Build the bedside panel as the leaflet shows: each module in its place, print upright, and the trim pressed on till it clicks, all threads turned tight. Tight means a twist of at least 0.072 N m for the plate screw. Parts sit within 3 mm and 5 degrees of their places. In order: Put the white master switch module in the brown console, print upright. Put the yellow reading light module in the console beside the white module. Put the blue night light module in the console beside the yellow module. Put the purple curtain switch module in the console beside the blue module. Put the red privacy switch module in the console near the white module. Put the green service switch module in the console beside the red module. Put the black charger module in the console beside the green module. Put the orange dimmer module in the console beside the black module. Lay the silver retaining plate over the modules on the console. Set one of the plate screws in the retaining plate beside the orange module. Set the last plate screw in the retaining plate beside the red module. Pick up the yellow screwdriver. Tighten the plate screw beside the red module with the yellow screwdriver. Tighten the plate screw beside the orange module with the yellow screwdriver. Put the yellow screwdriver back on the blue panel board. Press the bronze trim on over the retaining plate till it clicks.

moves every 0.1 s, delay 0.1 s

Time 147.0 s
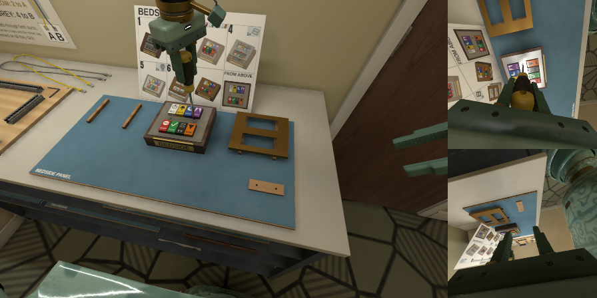C552 R571567294431571515479500402043e632558224 L478569356500600502440502420033e422505309 E512552

L500506500500524500500
L500503499500545500500
L500503500499555500500
L500504500499557500500
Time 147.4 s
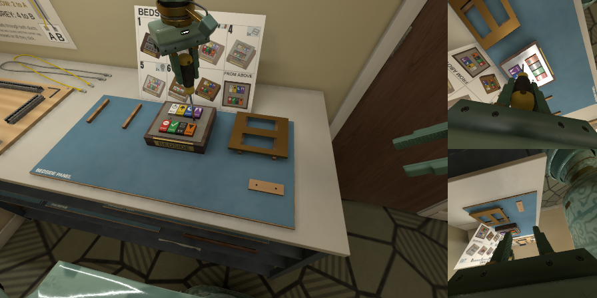C552 R571567295431571515479500402043e633558225 L478569356500600503407501464033e420510311 E512552

L500503499499557500500
L500503499499558500500
L500503499499558500500
L500503499499558500500
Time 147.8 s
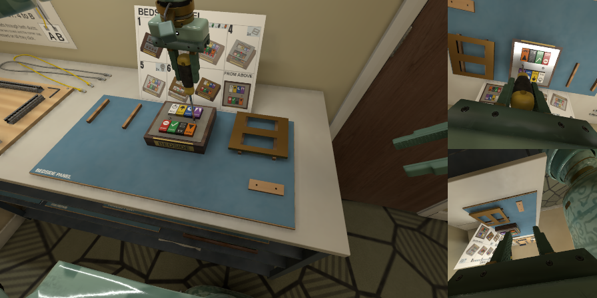C552 R571567294431571515479500402043e632558225 L478570357501600502407501537033e418516313 E512552

L500503499499558500500
L500503499499557500500
L500503499499557500500
L500503499499558500500
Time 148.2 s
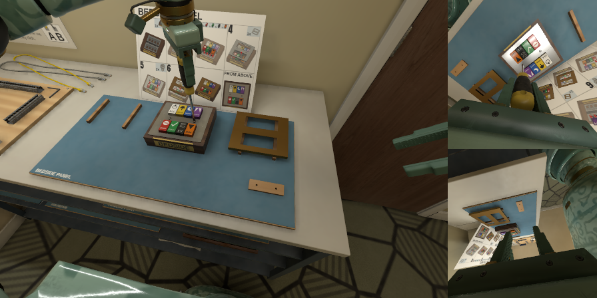C552 R571567294431571515478500402043e632558225 L478570356502600501467500594033e418523314 E512552

L500503499499558500500
L500503499499558499500
L500503499499558499500
L500503499499558500500
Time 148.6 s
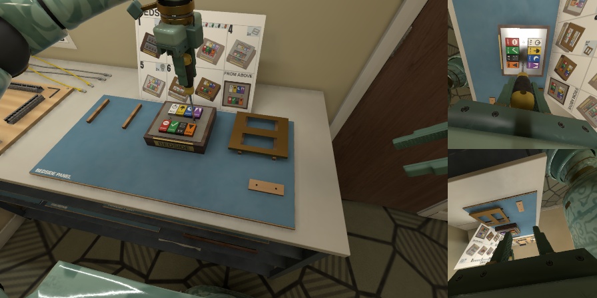C552 R571567294431571515479500402043e633558224 L478570356501600499559500581033e420532316 E512552

L501503498500558500500
L500503498499557499500
L500503499499557499500
L500503499499558499500e503509501
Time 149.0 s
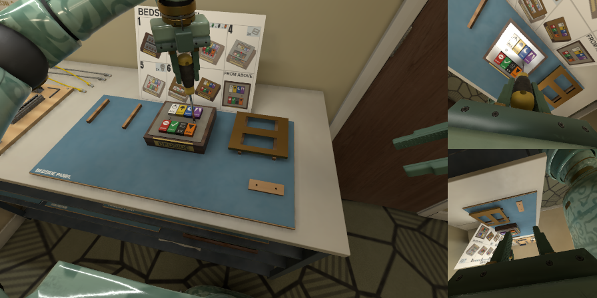C552 R571567294431571515479500402043e633558224 L478570356499600499600501509033e422538317 E512552

L501503499499558499500e500503500
L500503499499554499500e499500500
L501503499499534500500
hold
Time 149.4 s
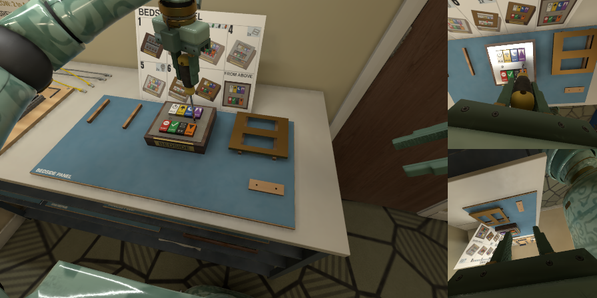C552 R571568295431571515478500402043e633558225 L478570356499600500583502444033e422538317 E512552

L500503499499502499500
hold
hold
L501498499
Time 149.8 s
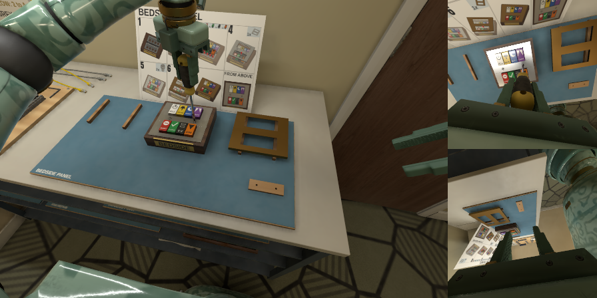C552 R571568295431571515479500402043e633558225 L478570356499600501580501440033e422538317 E512552

L501494499499496499500
L501493499499476499500
L500496499500455500500
L499499499500446500500
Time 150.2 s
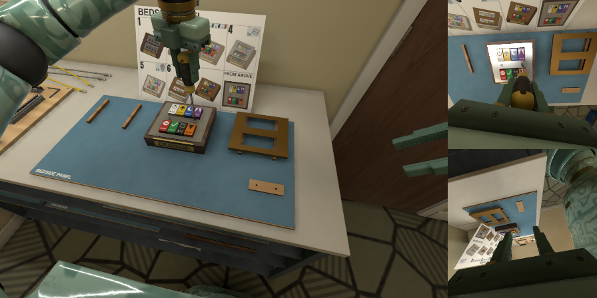C552 R571568295431571515479500402043e632558224 L478568356499600499592500461033e421535317 E512552

L500499500501444500500
L500499500501443500500
L500499500500443500500
L499499500500443499500
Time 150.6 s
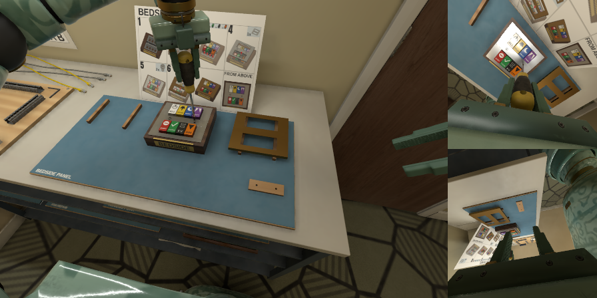C552 R571568295431571515479500402043e632558224 L478569356500600499590500543033e420528316 E512552

L499499500500443499500
L500499500500443500500
L500499499500443500500
L500499499500443500500
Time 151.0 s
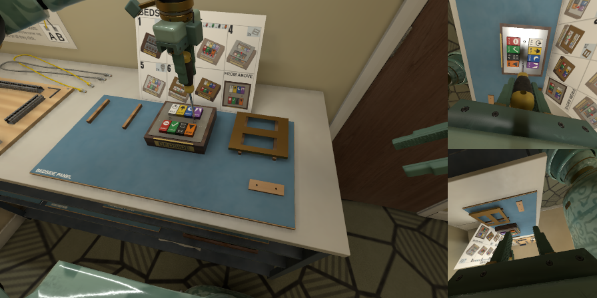C552 R571568295431571515479500402043e632558224 L478568356502600500515500599033e418520314 E512552

L500499500500443500500
L500498500500444500500e503482495
L499498500500444500500
L499499500500443500500
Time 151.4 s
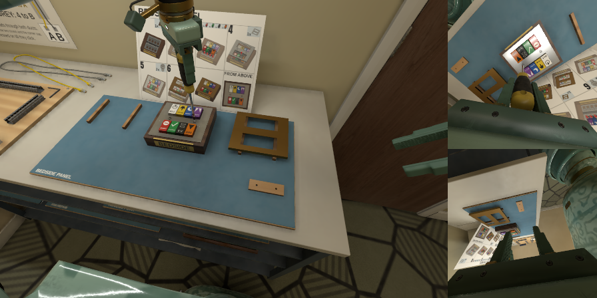C552 R571568295431571515479500402043e632558224 L478568356502600501436501577033e419513312 E512552

L499499500500443499500
L500499499500443499500
L500499499500443500500e503492497
L499499499500443500500e503497500
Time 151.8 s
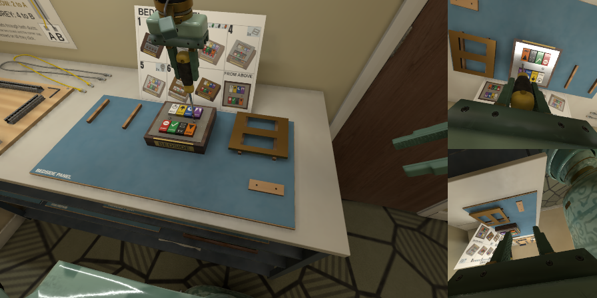C552 R571568295431571515479500402043e632558224 L478568356502600502400502502033e421507310 E512552

L499500500500443500500e502499500
L500500500500443500500e502501501
L500501499500447500500e501500500
L500504499500467500500
